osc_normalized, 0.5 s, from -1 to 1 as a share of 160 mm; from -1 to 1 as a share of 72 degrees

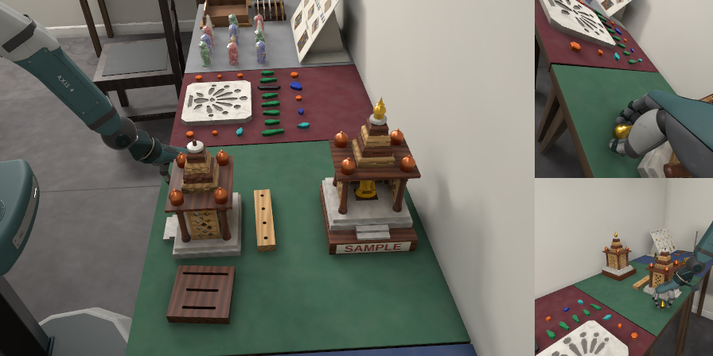R 483 153 16, 0 0 -100, 95 31 0, 25, tips 15 27 125, 24 67 126, 6 67 126. Base. Camera 570 -725 766, 12 74 -66, 98 -19 -4

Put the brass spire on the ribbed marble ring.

[0.000, 0.000, 0.000, 0.000, 0.000, 0.000, 0.99, 0.001, 0.014, 0.000, 0.001, -0.042, 0.001, 0.000, -0.019, -0.001, 0.000, 0.000, 0.000]
